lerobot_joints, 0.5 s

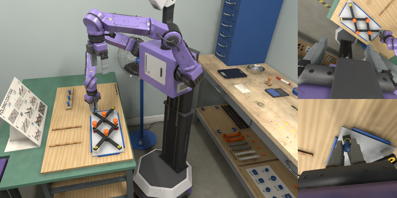R joints 121 43 27 114 84 53 124, 434 -254 70, 1 0 -100, -99 -12 -1, 20. L joints 152 -2 32 57 29 -122 69, 517 76 530, 0 0 -100, 0 -100 0, 94. Torso joints 822. Base. Camera 948 994 1001, -52 -66 -54, -79 61 2
{"right_j1.pos": 121.2, "right_j2.pos": 43.0, "right_j3.pos": 27.0, "right_j4.pos": 113.9, "right_j5.pos": 84.0, "right_j6.pos": 52.7, "right_j7.pos": 124.2, "right_grip.pos": 22, "left_j1.pos": 152.0, "left_j2.pos": -1.8, "left_j3.pos": 32.1, "left_j4.pos": 56.6, "left_j5.pos": 28.6, "left_j6.pos": -121.5, "left_j7.pos": 69.5, "left_grip.pos": 100, "t1.pos": 821.8, "forward.pos": 0.0, "left.pos": 0.0, "turn_left.pos": 0.0}

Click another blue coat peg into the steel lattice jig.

{"right_j1.pos": 121.4, "right_j2.pos": 43.1, "right_j3.pos": 26.9, "right_j4.pos": 114.2, "right_j5.pos": 84.1, "right_j6.pos": 53.0, "right_j7.pos": 124.1, "right_grip.pos": 39, "left_j1.pos": 151.9, "left_j2.pos": -1.8, "left_j3.pos": 32.1, "left_j4.pos": 56.3, "left_j5.pos": 28.8, "left_j6.pos": -121.9, "left_j7.pos": 69.7, "left_grip.pos": 100, "t1.pos": 821.4, "forward.pos": 0.0, "left.pos": 0.0, "turn_left.pos": 0.0}
